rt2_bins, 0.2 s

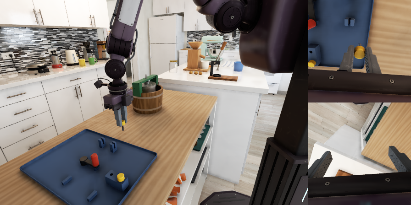R 374 -36 434, 0 0 -100, 0 100 0, 110. L 52 597 137, 0 0 -100, 85 -53 0, 20. Base. Camera -503 495 440, 92 -4 -38, -6 -100 -3

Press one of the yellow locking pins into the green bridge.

0 128 128 128 128 128 128 0 164 122 142 128 128 128 255 128 128 128
